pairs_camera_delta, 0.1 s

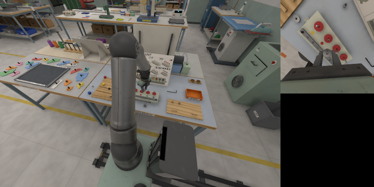R 34 -36 846, 0 64 77, 75 -51 43, 29. Base. Camera 735, 0 -64 -77

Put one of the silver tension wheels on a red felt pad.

position x=+51 y=-5 z=-1 rotation rx=+0.0 ry=+3.5 rz=+4.2 grip=-6
